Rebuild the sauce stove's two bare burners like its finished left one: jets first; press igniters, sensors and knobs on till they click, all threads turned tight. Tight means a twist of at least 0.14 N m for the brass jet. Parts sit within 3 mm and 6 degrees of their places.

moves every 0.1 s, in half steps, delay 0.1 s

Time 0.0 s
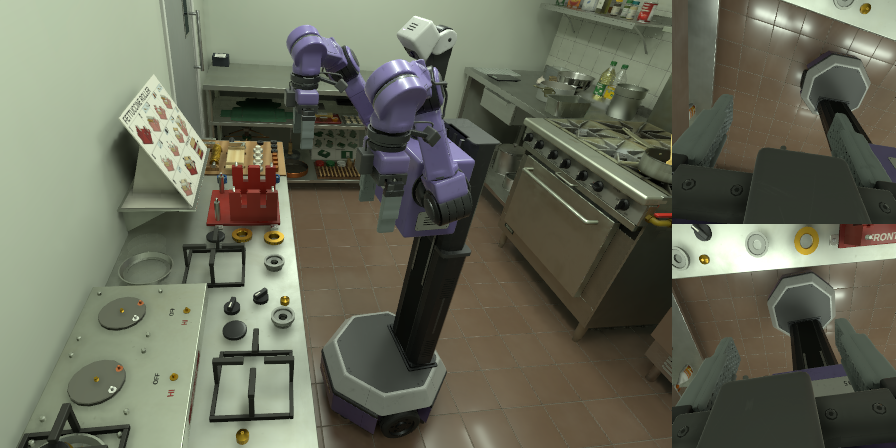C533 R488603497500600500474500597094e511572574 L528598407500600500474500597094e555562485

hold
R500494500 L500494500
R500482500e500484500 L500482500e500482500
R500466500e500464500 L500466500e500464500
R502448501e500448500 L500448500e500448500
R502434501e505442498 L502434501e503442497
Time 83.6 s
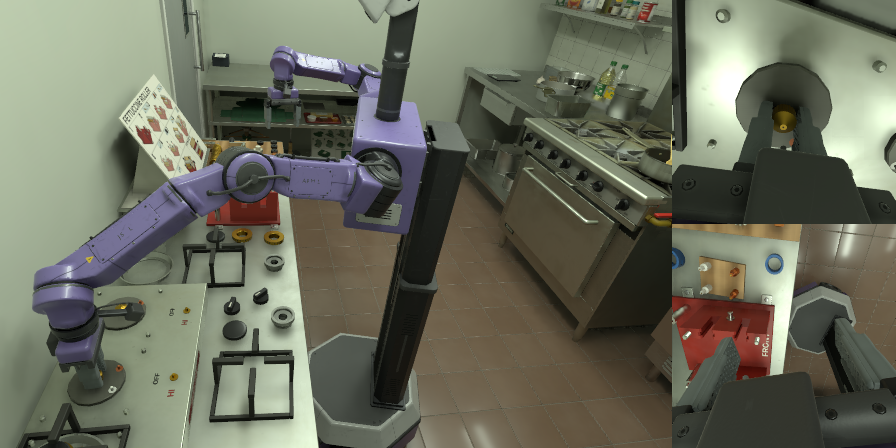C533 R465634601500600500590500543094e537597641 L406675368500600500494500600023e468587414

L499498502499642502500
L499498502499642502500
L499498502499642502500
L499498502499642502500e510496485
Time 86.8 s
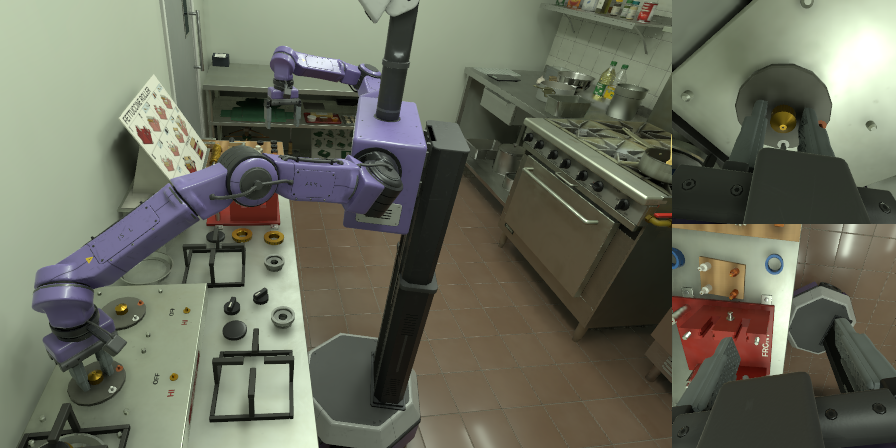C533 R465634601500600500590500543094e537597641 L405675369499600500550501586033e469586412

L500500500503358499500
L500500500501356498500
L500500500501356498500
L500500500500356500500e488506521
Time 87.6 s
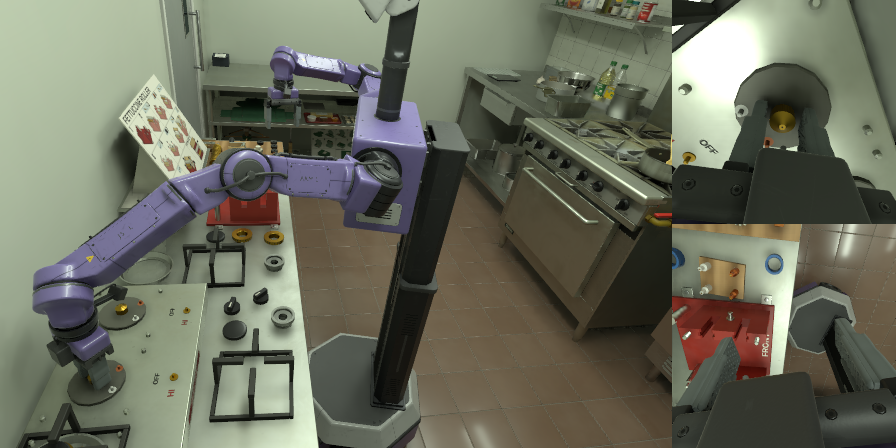C533 R465634601500600500590500543094e537597641 L405675369500600500410500544033e466588418

L500500500500356500500
L500500500500362500500
L500500500500386500500e491510512
L500500500500414500500
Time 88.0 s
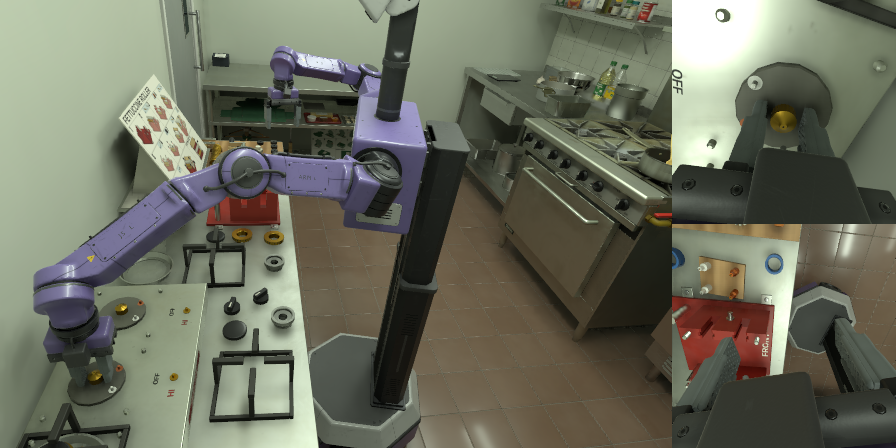C533 R465634601500600500590500543094e537597641 L406675369500600500406500465033e465589419

L500500500500446500500
L500498500500466500500
hold
hold
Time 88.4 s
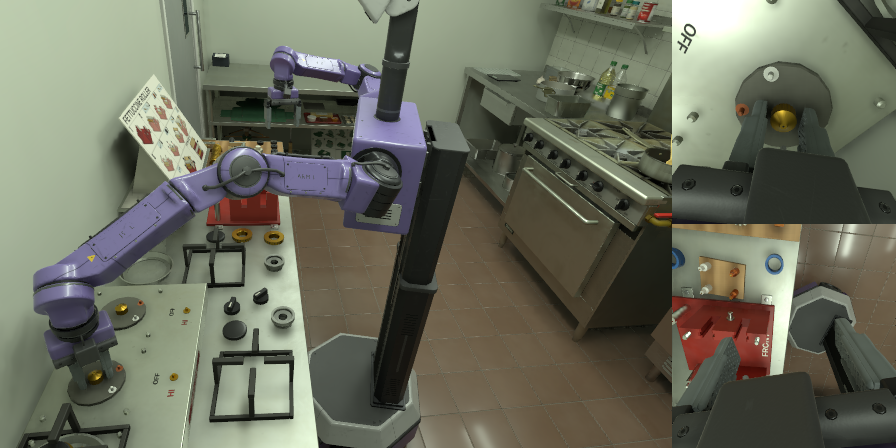C533 R465634601500600500590500543094e537597641 L405675369500600500422500437033e465590421

L500500500
L500500500500500500467
hold
hold
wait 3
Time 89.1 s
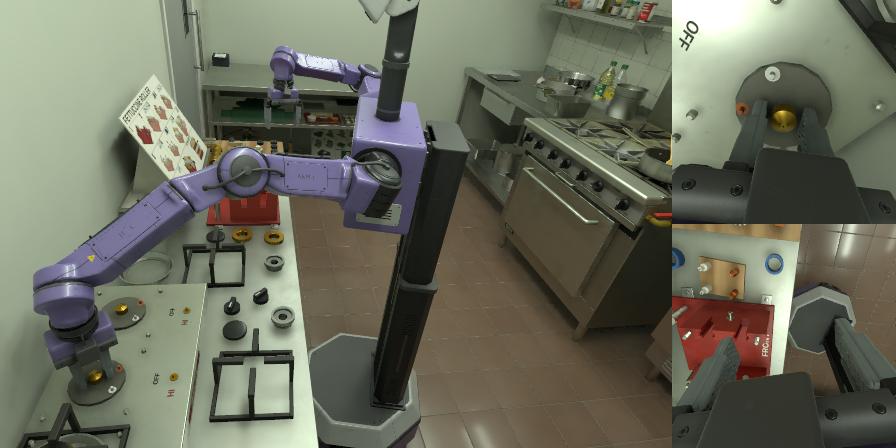C533 R465634601500600500590500543094e537597641 L405675369500600500424500436033e465590421

hold
hold
L500500500500508500500
L500500500500544500500
L500500500500588500500
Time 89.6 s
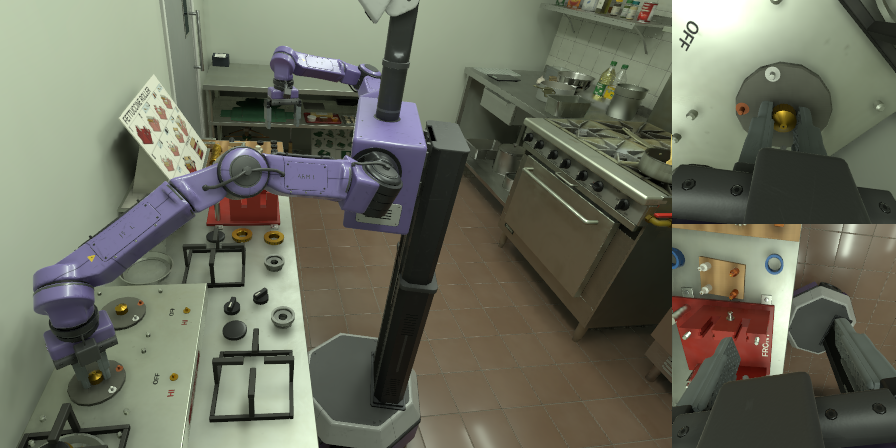C533 R465634601500600500590500543094e537597641 L405675369500600500422500437023e465590421

L500500500500622500500
L500500500500636500500
L500500500500640500500e504496491
L500500500500642500500
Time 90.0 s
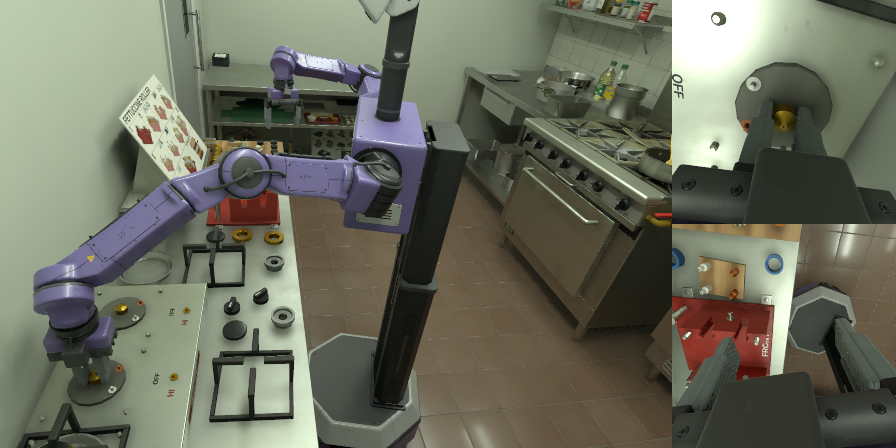C533 R465634601500600500590500543094e537597641 L406675369500600500401500489023e465589419

L500500500500642500500
L500500500500642500500
L500500500500642500500
L498500499499642502500
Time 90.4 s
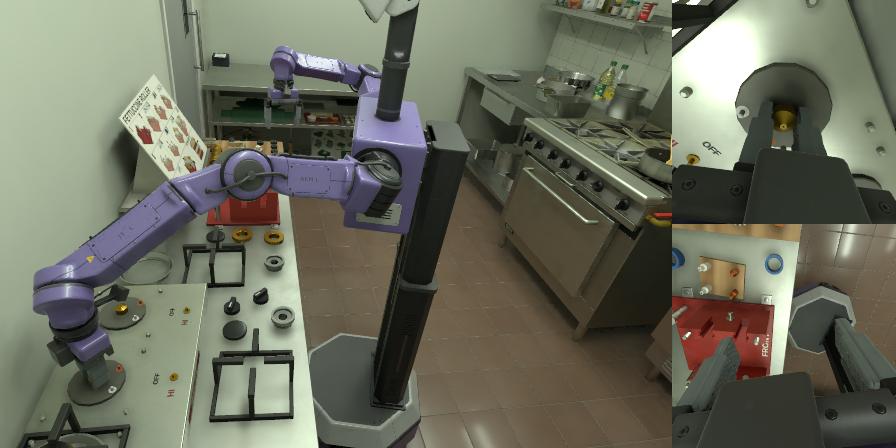C533 R465634601500600500590500543094e537597641 L406675369500600500423500564023e466588417

L498500499499642502500
L498500499499640502500e507496488
L498500499499640502500
L497500501500640500500
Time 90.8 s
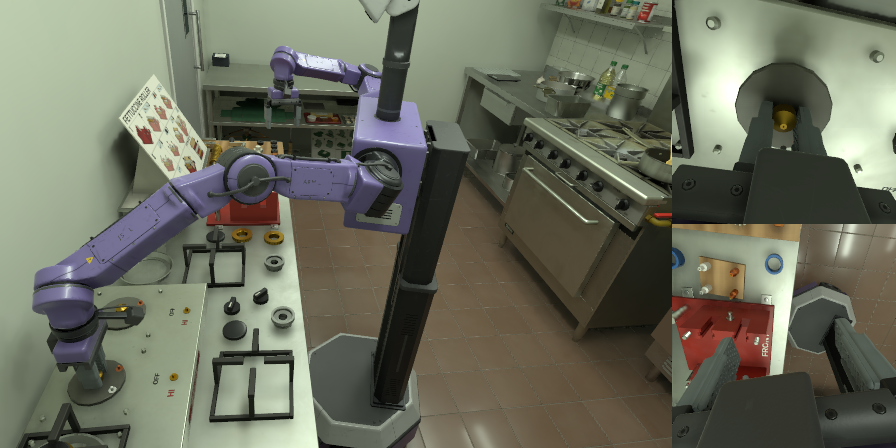C533 R465634601500600500590500543094e537597641 L406675368500600500504500600023e468587414

L497500501499642502500
L499500502499642502500
L499500502499642502500
L499500502499642502500
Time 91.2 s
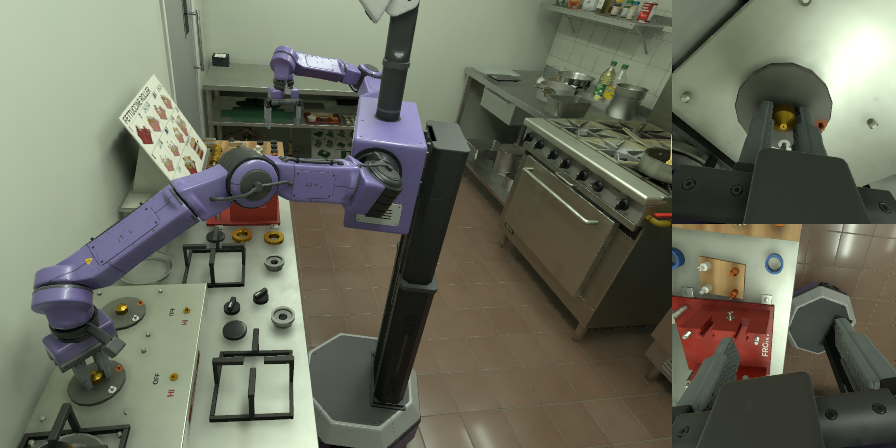C533 R465634601500600500590500543094e537597640 L406675368500600500568500573023e470587412

L499498502499642502500
L499498502499640502500
L499498502499640502500e508500484
L499498502499634502500
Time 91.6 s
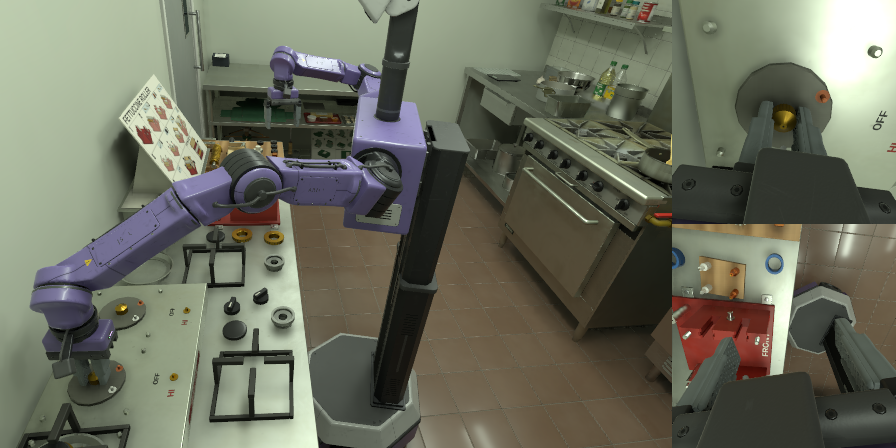C533 R465634601500600500590500543094e537597641 L406675368500600500600500501023e472587408

L499498502499596502500
L499498502499554502500
hold
hold
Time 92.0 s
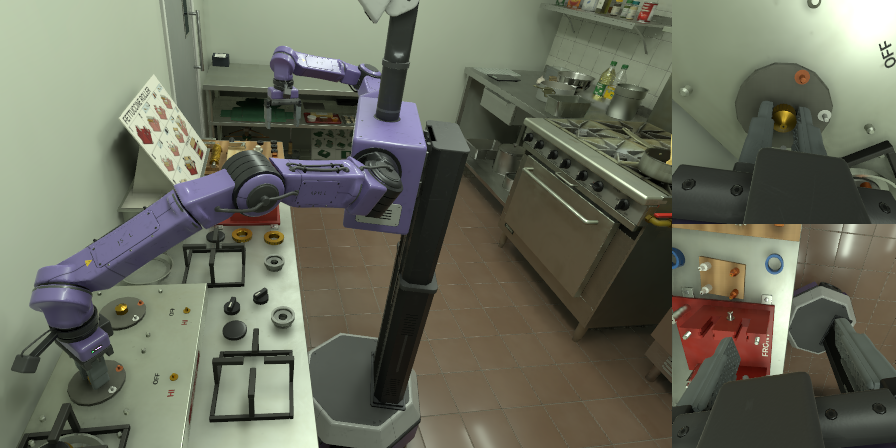C533 R465634601500600500590500543094e537597641 L406675368500600500582500443023e473587406

hold
hold
L499498502502498501510
hold
hold
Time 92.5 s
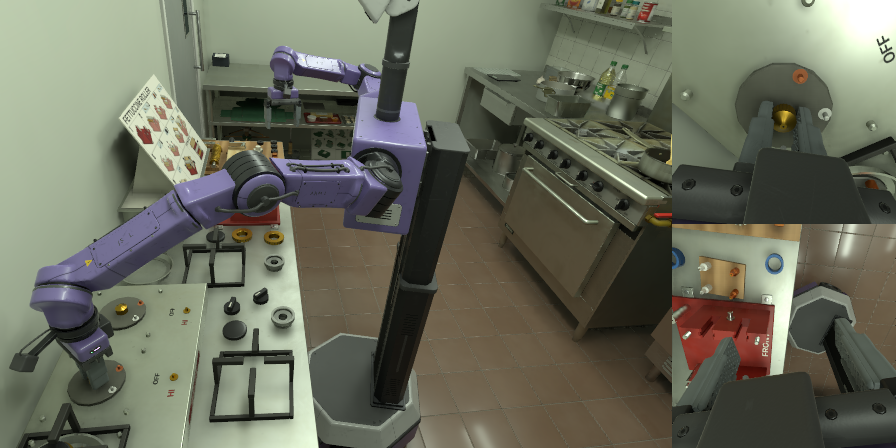C533 R465634601500600500590500543094e537597641 L405675369500600500581500442033e473587406

L502500501500500500500
L503502499500492500500
L501502498500478500500
L500502500500446500500
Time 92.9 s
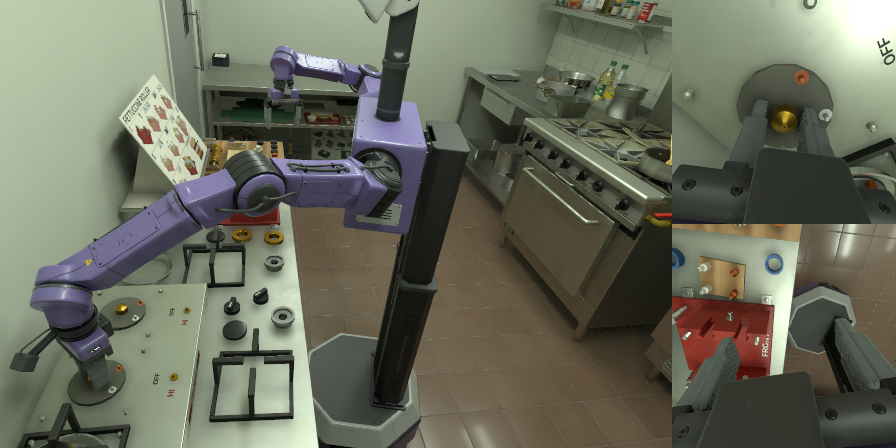C533 R465634601500600500590500543094e537597641 L405675369499600500582501442033e473587406

L500500500500410500500
L500500500500380500500
L500500500500364500500
L500500500501358498500
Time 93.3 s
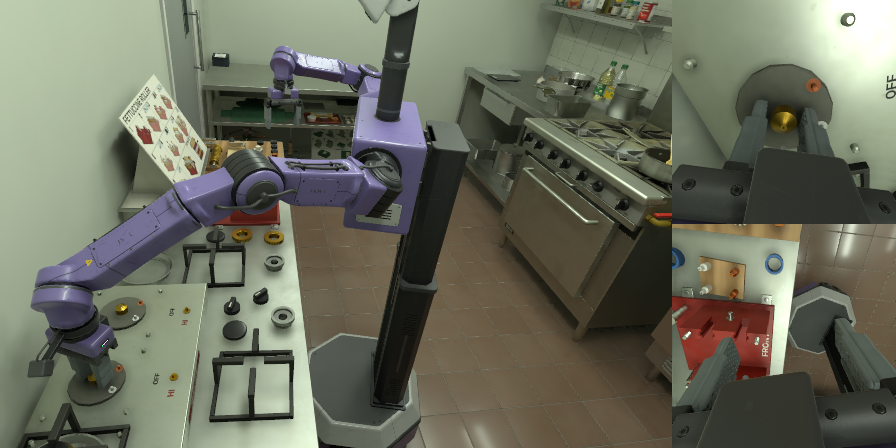C533 R465634601500600500590500543094e537597641 L405675369499600500600501491033e472586408

L500500500501356498500
L500500500501356498500
L500500500500356500500
L500500500500358500500
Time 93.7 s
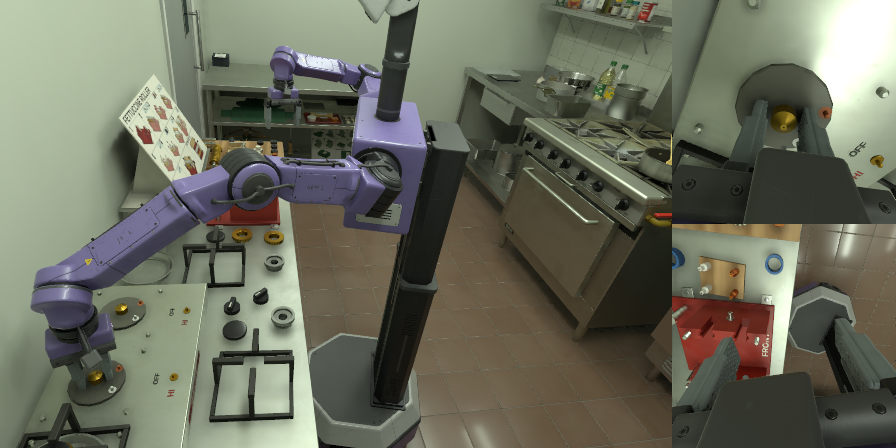C533 R465634601500600500590500543094e537597641 L405675368500600500581500559033e470587411

L502500501500358500500e487502523
L502500501500358500500
L500500500502356501500
L500500500502356501500
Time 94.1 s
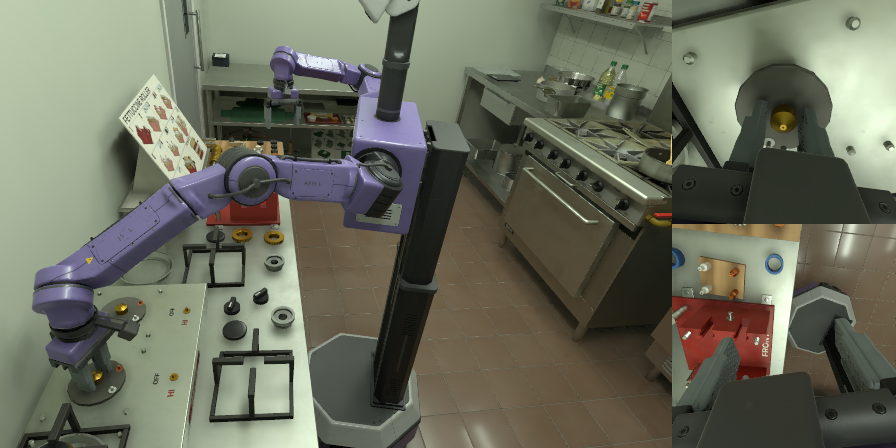C533 R465634601500600500590500543094e537597641 L406675369500600500512500599033e468587414

L500498500502356501500
L500500500500358500500
L500500500501358498500
L500500500501358498500e489512517
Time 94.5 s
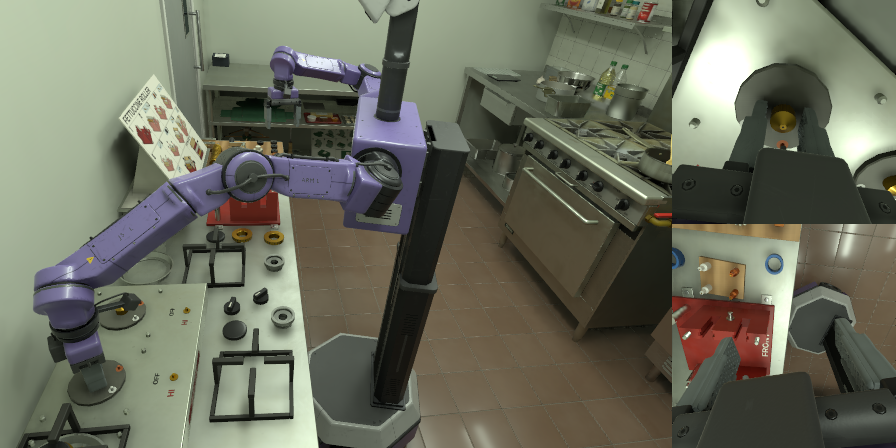C533 R465634601500600500590500543094e537597641 L406675368499600500435499576033e467588416

L500500500500356500500
L500500500500356500500
L500500500500356500500
L500498500502372501500
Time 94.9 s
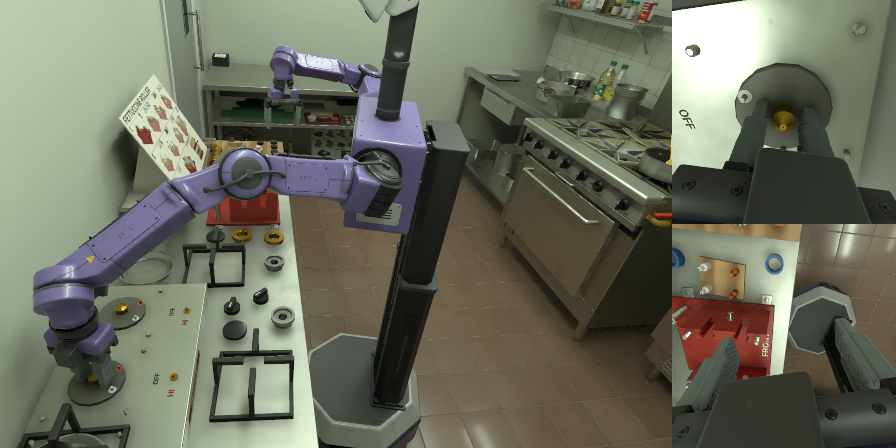C533 R465634601500600500590500543094e537597641 L405675369500600500400500504033e465589419

L500500500500400500500
L500500500500432500500
L500500500500458500500
L500500500500476500500
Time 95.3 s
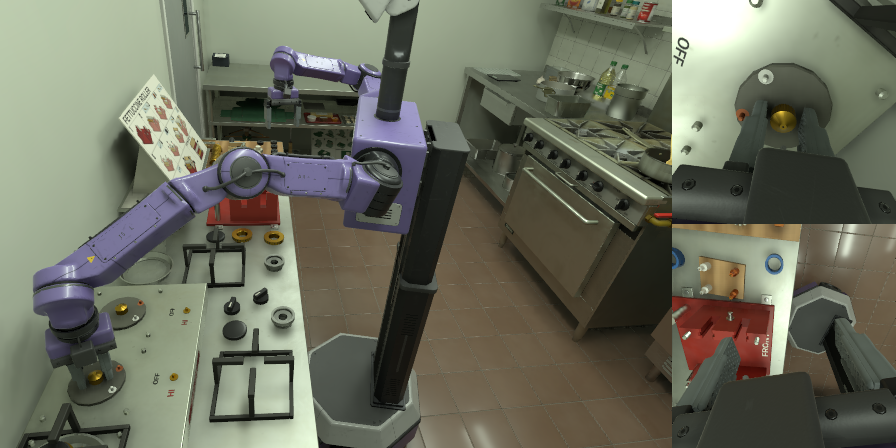C533 R465634601500600500590500543094e537597641 L405675368500600500417500444033e465590420

L500500500500488500500
hold
hold
L502500501500500500467
